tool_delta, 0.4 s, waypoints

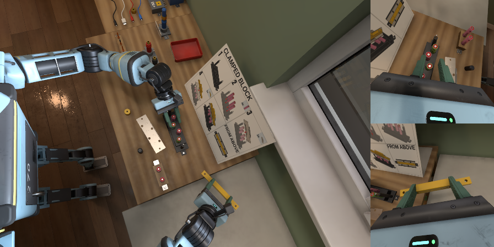R 216 777 -27, 53 66 53, 70 0 -71, 79. L 40 801 243, 31 72 -61, -89 0 -46, 32. Base. Camera 919, 10 95 28, 99 -11 0

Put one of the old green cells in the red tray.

R500499500500500500490 L494500507501500500500
